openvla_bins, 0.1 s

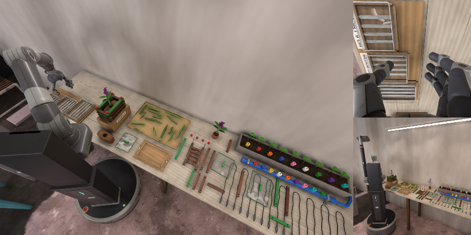R -968 -250 1368, -7 58 81, 47 -70 54, 85, tips 0 -60 176, 30 50 178, 0 48 178, -30 48 178. Base. Camera 1139, 6 -58 -81

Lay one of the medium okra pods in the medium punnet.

150 121 130 127 129 129 110 128 130 128 128 125 128 128 125 128 128 125 128 128 128 128
